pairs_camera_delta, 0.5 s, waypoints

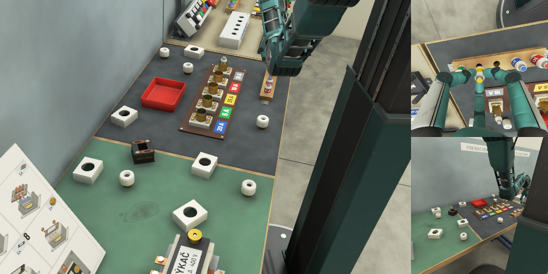R 241 -264 1452, -8 77 63, -80 33 -50, 16, tips 0 -16 151, 15 8 152, -14 8 152. Base. Camera 749, 8 -78 -62

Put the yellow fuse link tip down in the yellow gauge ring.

position x=-123 y=+11 z=-105 rotation rx=+1.2 ry=-18.3 rz=-14.7 grip=-15 thumb thumb_x=+0 thumb_y=+7 thumb_z=-3 index index_x=-9 index_y=-5 index_z=-5 middle middle_x=+9 middle_y=-5 middle_z=-4 | base forward=+0 left=+0 turn_left=+0.0
